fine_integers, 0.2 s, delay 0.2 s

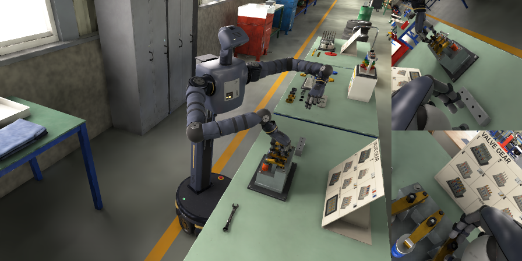R 554 -96 1027, 0 0 -100, 76 65 0, 25, tips 15 27 124, 24 67 125, 6 66 125, -10 40 66, -22 39 59. L 420 370 1088, 0 0 -100, -21 98 0, 23, tips 15 -27 124, 24 -66 125, 6 -66 125, -9 -40 66, -21 -39 59. Base. Camera 1140 -1125 1823, -65 55 -53, 63 77 3
55369,-9562,102658,13130,28530,5,2452,1522,2679,12424,2411,6660,12532,631,6603,12531,-999,4011,6577,-2173,3911,5933,41993,36997,108786,-3327,31229,-4,2340,1524,-2733,12423,2391,-6577,12515,637,-6569,12532,-944,-4030,6623,-2089,-3870,5943,0,0,0

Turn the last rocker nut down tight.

55418,-9468,102753,13124,28533,-5,1425,1519,3133,12321,2393,6450,12432,631,6396,12432,-999,4011,6677,-2073,3911,5933,41973,37050,108780,-3327,31227,-10,2327,1530,-2749,12421,2384,-6637,12560,629,-6645,12525,-949,-4045,6623,-2067,-3861,5940,18,-1,0
